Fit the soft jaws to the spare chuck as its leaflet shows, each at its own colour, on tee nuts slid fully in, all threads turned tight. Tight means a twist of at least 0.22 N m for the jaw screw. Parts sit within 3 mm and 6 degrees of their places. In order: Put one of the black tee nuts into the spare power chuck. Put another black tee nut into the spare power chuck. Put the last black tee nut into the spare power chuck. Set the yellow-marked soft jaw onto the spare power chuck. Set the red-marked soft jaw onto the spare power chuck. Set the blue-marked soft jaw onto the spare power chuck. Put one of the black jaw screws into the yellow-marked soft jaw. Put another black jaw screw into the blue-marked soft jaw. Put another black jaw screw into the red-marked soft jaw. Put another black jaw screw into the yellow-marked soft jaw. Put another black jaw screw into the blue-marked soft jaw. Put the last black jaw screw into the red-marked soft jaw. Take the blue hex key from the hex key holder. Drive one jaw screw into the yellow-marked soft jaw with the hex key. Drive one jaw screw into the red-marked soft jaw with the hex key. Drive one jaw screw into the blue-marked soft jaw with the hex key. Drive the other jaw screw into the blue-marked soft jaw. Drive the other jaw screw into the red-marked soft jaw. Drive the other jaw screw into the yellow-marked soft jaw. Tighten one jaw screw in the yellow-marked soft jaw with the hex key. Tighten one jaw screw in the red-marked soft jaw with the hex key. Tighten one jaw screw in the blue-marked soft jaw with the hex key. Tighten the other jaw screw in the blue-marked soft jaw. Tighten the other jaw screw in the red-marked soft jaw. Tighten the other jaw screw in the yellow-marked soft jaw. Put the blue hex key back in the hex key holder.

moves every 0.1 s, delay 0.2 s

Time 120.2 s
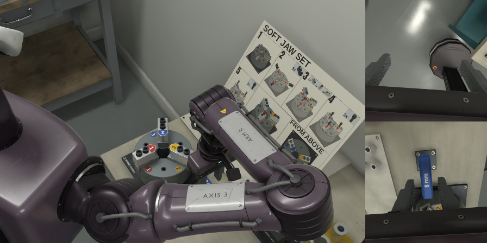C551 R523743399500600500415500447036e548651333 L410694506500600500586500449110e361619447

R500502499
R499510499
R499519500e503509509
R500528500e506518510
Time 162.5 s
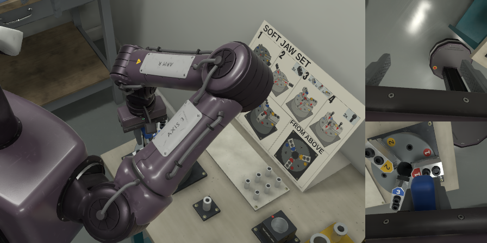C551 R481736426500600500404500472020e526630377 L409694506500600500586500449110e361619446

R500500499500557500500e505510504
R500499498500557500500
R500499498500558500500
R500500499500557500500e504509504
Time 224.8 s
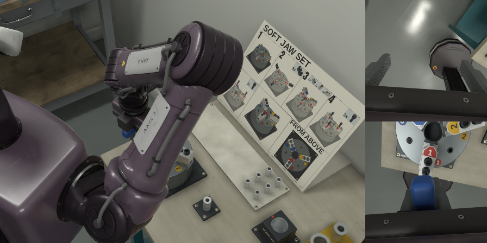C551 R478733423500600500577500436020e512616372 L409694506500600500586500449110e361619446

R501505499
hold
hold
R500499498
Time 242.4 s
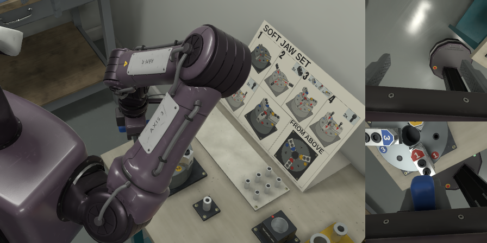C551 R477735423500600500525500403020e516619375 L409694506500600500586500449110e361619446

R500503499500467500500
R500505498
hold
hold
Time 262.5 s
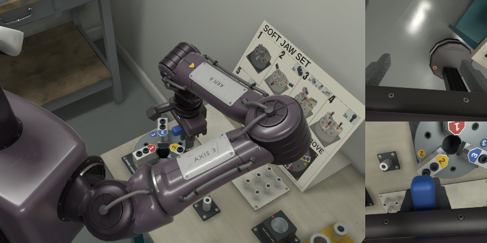C551 R509736424500600500464500593020e543644362 L409694506500600500586500449110e361619446

R500499499500558501500e498497501
R499499499500557500500
R499499499500557500500e501504502
R500499499500557500500e498497502
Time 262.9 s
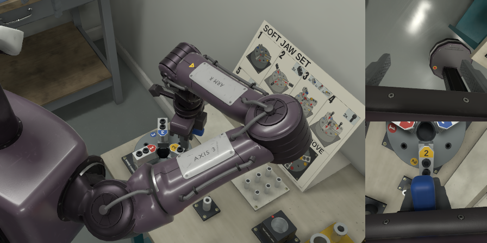C551 R509736424500600500549500587020e543644362 L409694506500600500586500449110e361619447

R500499499500557501500e498498501
R500499499500553500500
R499496499501532500500
R499494499501505500500
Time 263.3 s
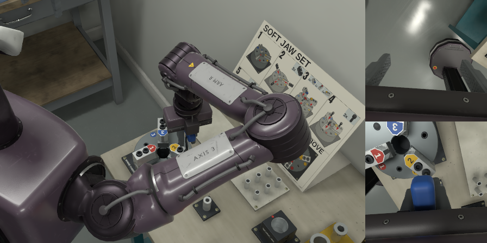C551 R509736424500600500598500518020e543644362 L409694506500600500586500449110e361619446

R499495499500475500500
R499498498500453500500e496492502
R500499499500445500500
R500499499500444500500e495491502
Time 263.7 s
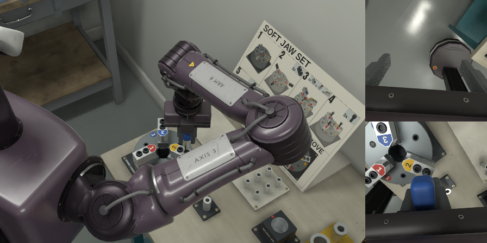C551 R509735424500600500600500507020e543645362 L409694506500600500586500449110e361619446

R500499499500443500500
R500499498500443500500
R500499498500443500500
R500499498501443499500
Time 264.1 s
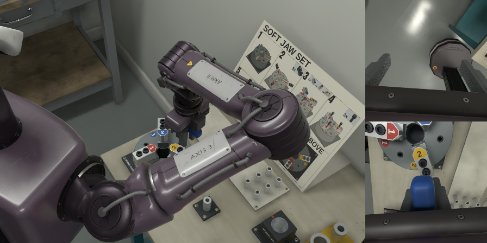C551 R509735424500600500560500580020e541641362 L409694506500600500586500449110e361619447

R500499499501443500500
R500499499500443500500e495492502
R500499499500443500500
R499499499500443500500e499499502
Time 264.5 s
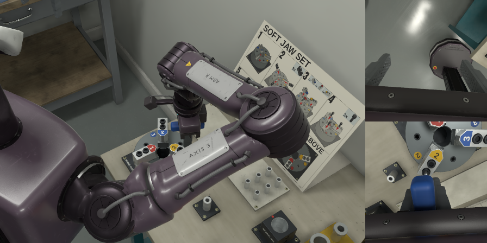C551 R509735424500600500476500597020e541639361 L409694506500600500586500449110e361619446

R500499498500443500500
R501499498500443500500
R500499498500443500500e501503502
R500499499501443500500
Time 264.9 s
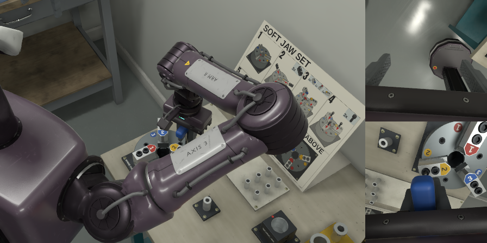C551 R509735424500600500410500544020e539637362 L409694506500600500586500449110e361619447

R500500499500443500500
R500500499500443500500e499501503
R500499499500443500500
R500499499500443500500
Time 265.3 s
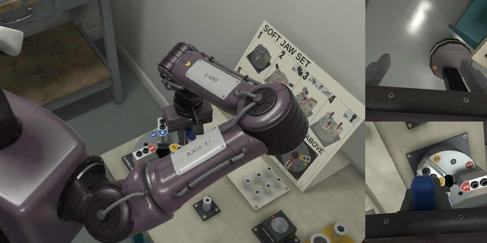C551 R509735424500600500409500458020e539636362 L409694506500600500586500449110e361619446

R500499499500443500500e499498502
R500499499500443500500
R500499499500443500500
R500500499500447500500
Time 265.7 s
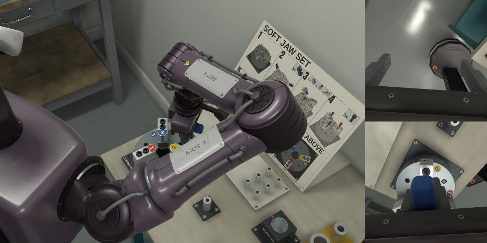C551 R509735424500600500474500403020e539636362 L409694506500600500586500449110e361619446

R499502499500467500500
R499504498
R500503498500498500500
R500501499
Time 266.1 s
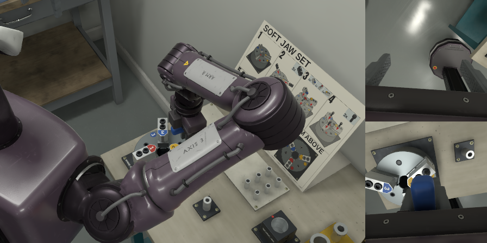C551 R509735424500600500544500410020e537634362 L409694506500600500586500449110e361619446

hold
hold
R500499499500525500500
R499499499500549500500e509514501
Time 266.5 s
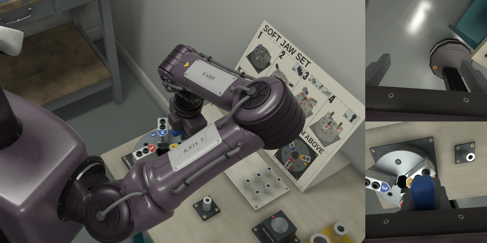C551 R509736424500600500546500411020e538634362 L409694506500600500586500449110e361619446

R499500498501557500500
R500500498501557500500
R500500499500557501500
R499499499500558501500e502505502
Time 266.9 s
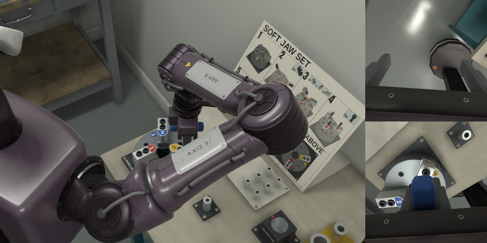C551 R509736424500600500489500401020e540639362 L409694506500600500586500449110e361619446

R499499499500558500500
R499500499500557500500
R499500499500557500500e502507503
R499500499501557500500
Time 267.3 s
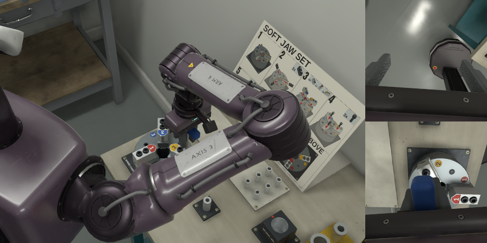C551 R509736424500600500416500446020e542642362 L409694506500600500586500449110e361619446

R499499499501557500500
R499499499500557500500e501503502
R499500499500558500500e499500503
R499500499500558500500e497495502
